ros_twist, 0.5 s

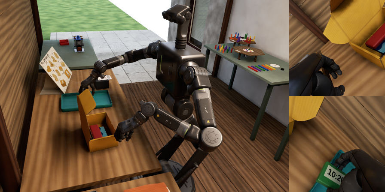R 487 -342 916, 0 0 -100, 99 10 0, 47, tips 15 13 124, 24 75 125, 6 75 125, -10 43 56, -22 42 51. L 390 233 952, 9 -3 -100, -97 20 -9, 22, tips 15 -28 125, 24 -65 125, 7 -65 125, -10 -40 66, -21 -39 59. Base. Camera 656 1136 1728, -33 -81 -48, -94 35 5

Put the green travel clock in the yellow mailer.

right_twist: {linear: {x: -0.008, y: 0.239, z: 0.042}, angular: {x: -0.01, y: 0.00, z: -0.05}}
right_gripper: {position: 0.032}
right_thumb: {thumb_x: 0.000, thumb_y: 0.000, thumb_z: 0.000}
right_index: {index_x: 0.000, index_y: 0.000, index_z: 0.000}
right_middle: {middle_x: 0.000, middle_y: 0.000, middle_z: 0.000}
right_ring: {ring_x: 0.000, ring_y: 0.000, ring_z: 0.000}
right_little: {little_x: 0.000, little_y: 0.000, little_z: 0.000}
left_twist: {linear: {x: 0.000, y: 0.001, z: 0.000}, angular: {x: 0.00, y: 0.00, z: 0.00}}
left_gripper: {position: 0.022}
left_thumb: {thumb_x: 0.000, thumb_y: 0.000, thumb_z: 0.000}
left_index: {index_x: 0.000, index_y: 0.000, index_z: 0.000}
left_middle: {middle_x: 0.000, middle_y: 0.000, middle_z: 0.000}
left_ring: {ring_x: 0.000, ring_y: 0.000, ring_z: 0.000}
left_little: {little_x: 0.000, little_y: 0.000, little_z: 0.000}
cmd_vel: {linear: {x: 0.000, y: 0.000}, angular: {z: 0.000}}
